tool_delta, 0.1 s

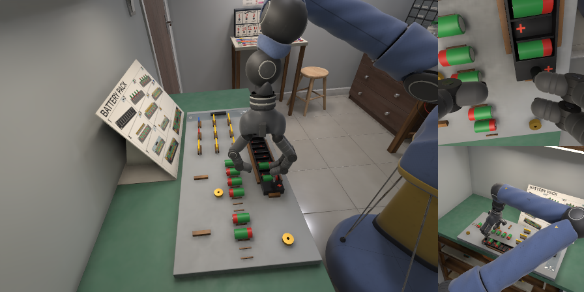R 93 419 389, 2 97 -25, 99 -5 -13, 44, tips 0 -34 158, 15 33 160, -15 32 160. Base. Camera 1332, -3 64 77, 100 5 0

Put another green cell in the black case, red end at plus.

R451487510500499500500t500500500i500500500m500500500 B500500500
